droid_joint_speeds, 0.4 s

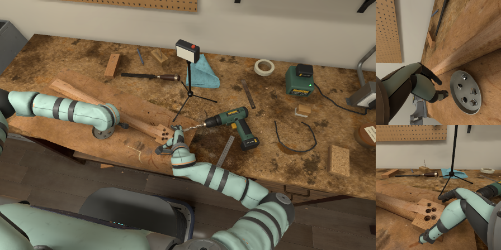R joints 34 46 -65 125 17 -69 142, 400 -41 41, 19 68 -71, 97 -26 0, 81, tips 12 -12 102, 18 88 105, 3 91 105. L joints 71 51 -87 117 104 -147 156, 408 247 70, -23 48 -85, -90 -43 0, 9, tips 13 -24 104, 13 -55 105, 5 -37 63. Torso joints 335. Base. Camera 119 -211 750, 44 12 -89, 20 -98 -4

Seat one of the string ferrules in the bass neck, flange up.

[-0.02, -0.06, -0.06, -0.11, -0.12, 0.06, 0.04, 0.00, 0.000, 0.000, 0.000, 0.000, 0.000, 0.000, 0.000, 0.000, 0.000, -0.01, 0.00, 0.00, 0.00, -0.01, 0.00, 0.00, 0.89, 0.000, 0.000, 0.000, 0.000, 0.000, 0.000, 0.000, 0.000, 0.000, 0.001, 0.000, 0.000, 0.000]
